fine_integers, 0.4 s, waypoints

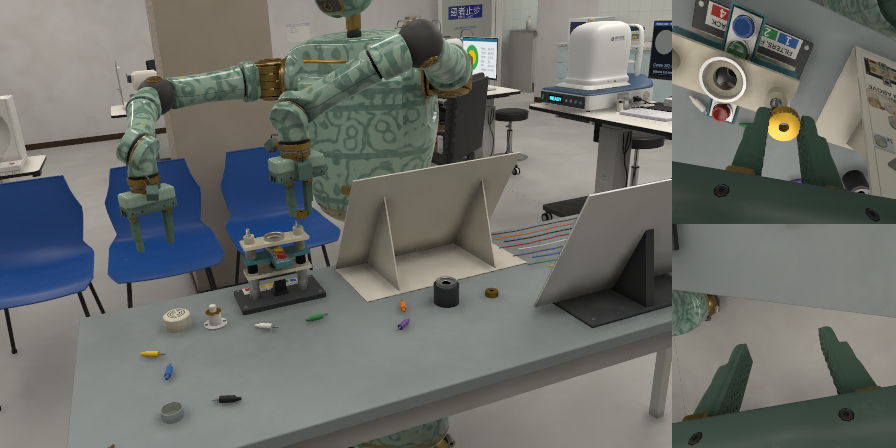R 543 -336 144, 1 1 -100, 86 -51 1, 60. L 442 -23 199, -1 0 -100, -73 68 0, 25. Base. Camera 1560 471 603, -88 -33 -34, -32 94 -7
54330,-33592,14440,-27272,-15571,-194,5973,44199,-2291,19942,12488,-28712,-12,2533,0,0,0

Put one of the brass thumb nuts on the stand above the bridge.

54328,-33583,14451,-27272,-15572,-197,5973,44554,-3220,19719,16552,-26611,86,62,-1,13,-2
